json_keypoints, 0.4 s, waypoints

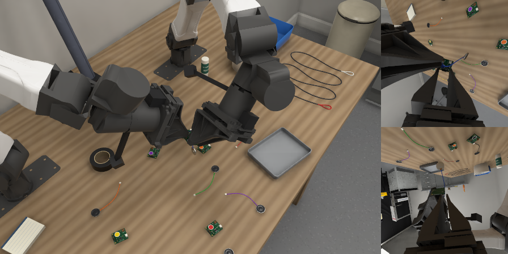R 339 -33 155, 35 82 -46, -93 38 -3, 10. L 368 -25 144, -8 -63 -77, 27 73 -63, 24. Camera 634 -379 692, -41 52 -75, 79 62 0
{"right": {"points": [296.6, -131.3, 209.8, 352.3, -38.7, 155.6, 324.8, -27.4, 154.7]}, "left": {"points": [377.9, 50.6, 236.8, 373.7, -8.9, 130.5, 362.0, -40.8, 157.7]}}

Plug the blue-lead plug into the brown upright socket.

{"right": {"points": [293.7, -136.2, 220.8, 348.6, -38.8, 174.5, 322.8, -35.7, 160.1]}, "left": {"points": [377.7, 50.4, 237.0, 372.2, -12.6, 133.7, 363.2, -37.2, 154.6]}}
